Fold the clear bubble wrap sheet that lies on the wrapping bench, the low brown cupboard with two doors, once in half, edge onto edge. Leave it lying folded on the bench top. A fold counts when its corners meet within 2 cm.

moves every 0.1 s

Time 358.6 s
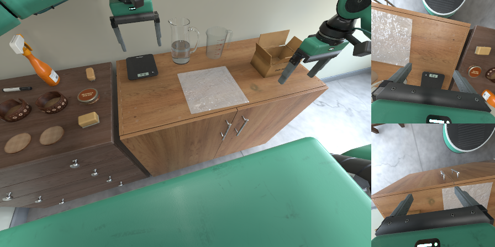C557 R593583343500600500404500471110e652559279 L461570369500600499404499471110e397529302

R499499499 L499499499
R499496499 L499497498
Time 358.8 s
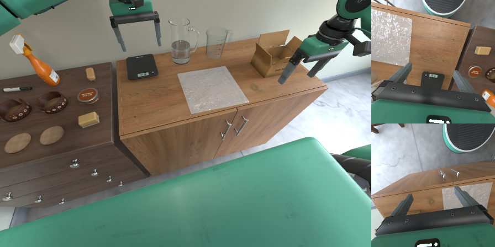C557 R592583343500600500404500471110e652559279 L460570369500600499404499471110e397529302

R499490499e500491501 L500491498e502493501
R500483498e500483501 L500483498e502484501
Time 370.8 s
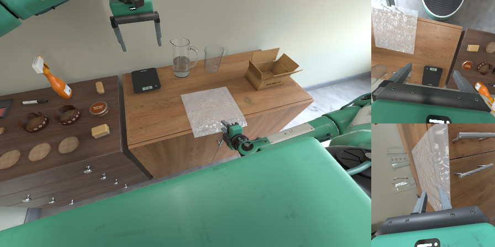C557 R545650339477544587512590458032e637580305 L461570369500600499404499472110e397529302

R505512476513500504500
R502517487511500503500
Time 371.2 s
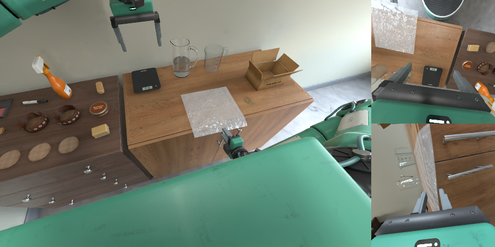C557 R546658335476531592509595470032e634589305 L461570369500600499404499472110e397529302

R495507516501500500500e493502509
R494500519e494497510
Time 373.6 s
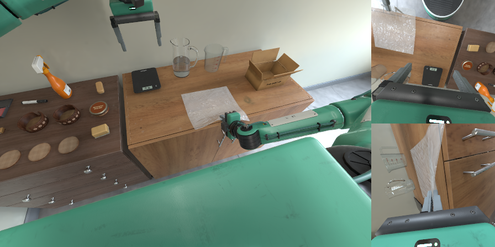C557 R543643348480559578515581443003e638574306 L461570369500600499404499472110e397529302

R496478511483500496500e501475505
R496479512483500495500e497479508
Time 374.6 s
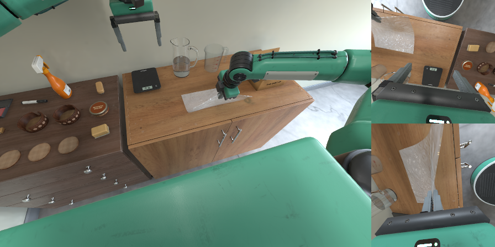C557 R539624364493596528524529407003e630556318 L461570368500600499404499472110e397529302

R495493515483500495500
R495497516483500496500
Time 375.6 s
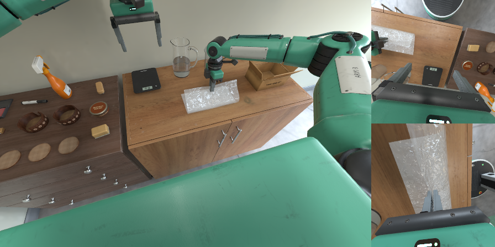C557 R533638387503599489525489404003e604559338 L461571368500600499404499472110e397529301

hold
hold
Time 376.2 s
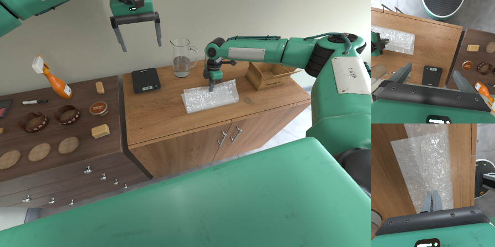C557 R532639389503599490525490404003e603560339 L461571368500600499404499472110e397529302

R496511518
R495516524
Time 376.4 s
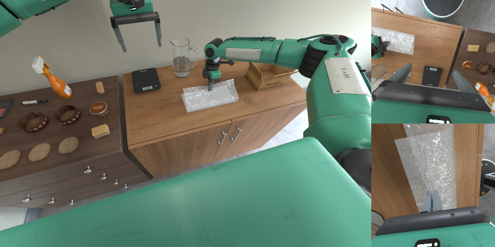C557 R531642394503599490525489404003e599562340 L461571368500600499404499472110e397529302

R494518524e475510510
R494518521e474510510
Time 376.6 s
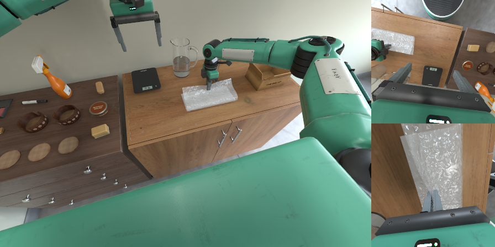C557 R530646399503599489525489404003e595564342 L461570368500600499404499472110e397529301

R495516518
R496514515
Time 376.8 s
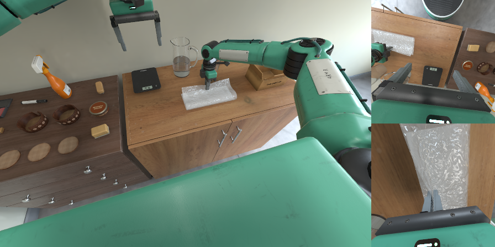C557 R529649403503599489525489404003e590566343 L461570368500600499404499472110e397529301

R496512513
R496510511
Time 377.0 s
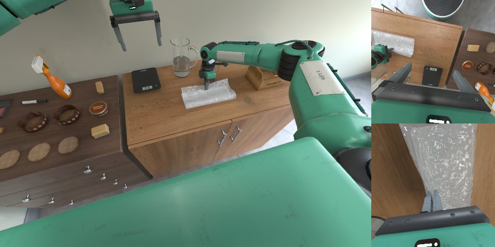C557 R529652406502599490525489404003e587568344 L461570368500600499404499472110e397529301

R497508510
R498504505
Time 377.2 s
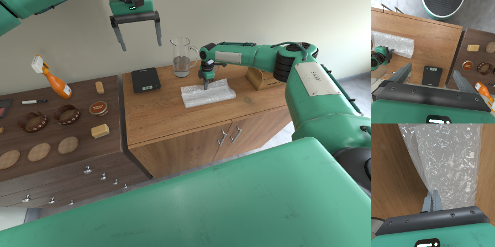C557 R528654408503599490525489404003e584570345 L461570368500600499404499472110e397529301

hold
hold
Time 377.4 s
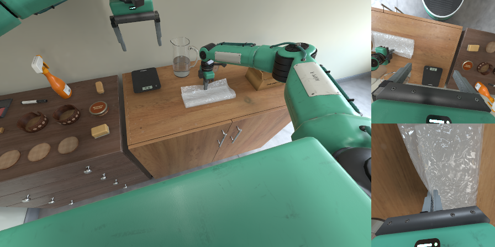C557 R528654408502599490525489404003e584570345 L461570368500600499404499472110e397529301

hold
hold
R499499499500500500529
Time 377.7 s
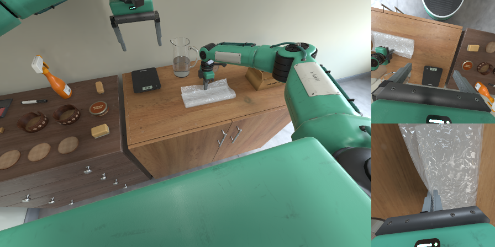C557 R528654408503599490525490404003e584570345 L461570368500600499404499472110e397529301

hold
hold
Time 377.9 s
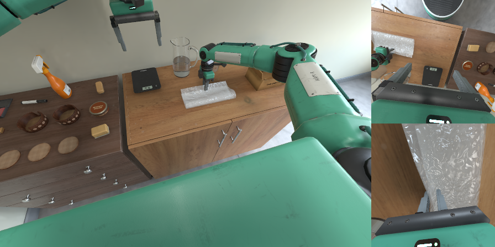C557 R528654408502599490525490404029e583570345 L461570368500600499404499472110e397529301

hold
R500492498
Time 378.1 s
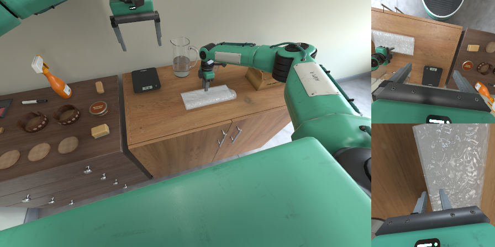C557 R528654408502599490525489404032e583570345 L461570368500600499404499472110e397529301

R500481497
R501469493501500500506
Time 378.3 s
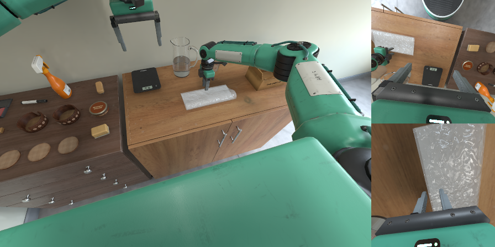C557 R528651408502599490525490404032e585568345 L461570368500600499404499472110e397529301

R503460487502500500500e519478495
R504455480503500500505e523474494
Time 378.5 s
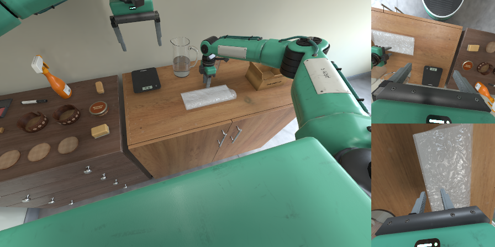C557 R529643405502600491525491404038e589564344 L461570368500600499404499472110e397529301

R506454474503500501500e529475490
R507456470504500501505e531480487
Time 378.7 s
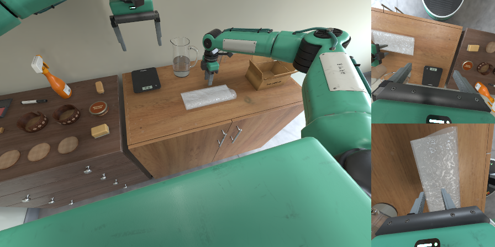C557 R530633400502600494525494404043e596558342 L461570368500600499404499472110e397529301

R508458467504500501500e532481484
R507464467503500501500e527483485
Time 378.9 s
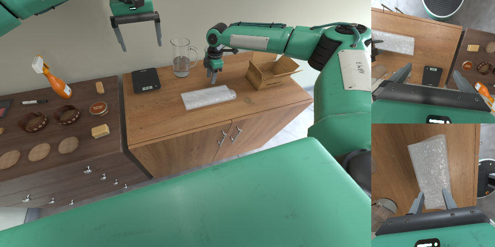C557 R532624394501600498526498403048e604554338 L461570368500600499404499472110e397529301

R506472470502500501500
R504482479502500501500
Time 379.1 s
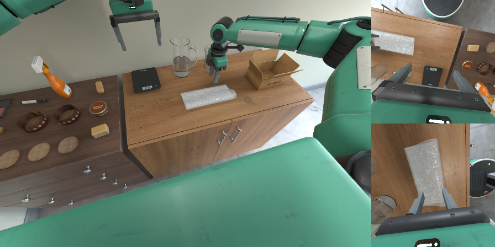C557 R533618387500600500526500403048e609550335 L461570368500600499404499472110e397529302

R502492489
R500498497499500500503
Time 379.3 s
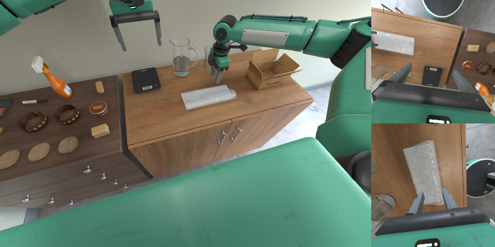C557 R534616385500600501525501403048e611550333 L461570368500600499404499472110e397529302

hold
hold
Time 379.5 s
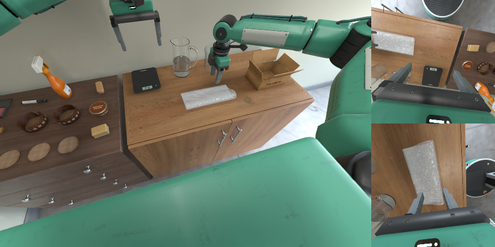C557 R534616385500600500525500403051e611550333 L461570368500600499404499472110e397529301

hold
hold
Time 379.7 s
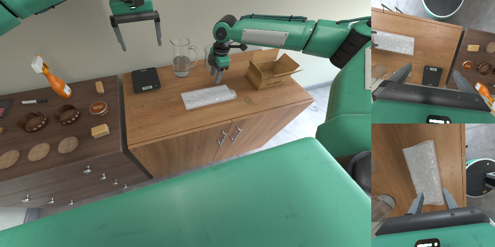C557 R534616385500600500525500403051e611550333 L461570368500600499404499472110e397529301

hold
hold
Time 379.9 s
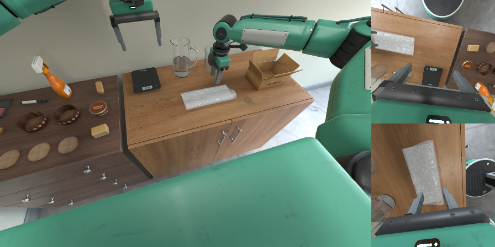C557 R534616385500600500525500403051e611550334 L461570368500600499404499472110e397529302

hold
hold
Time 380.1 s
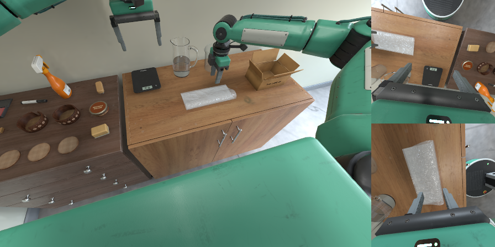C557 R534616385500600500525500403051e611550333 L461570368500600499404499472110e397529301

hold
hold
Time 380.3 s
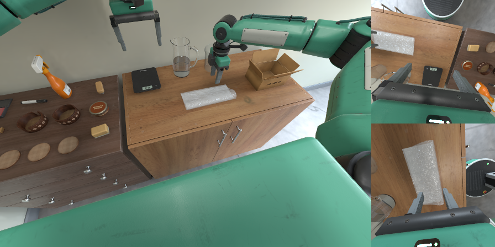C557 R534616385500600500525500403051e611550333 L461570368500600499404499472110e397529301

hold
hold
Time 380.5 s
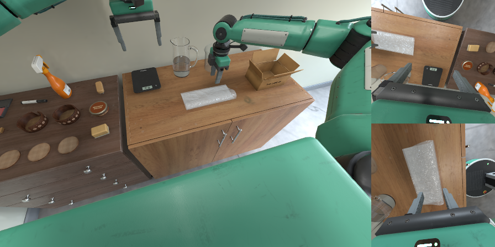C557 R534616385500600500525500403051e611550333 L461570368500600499404499472110e397529301

done
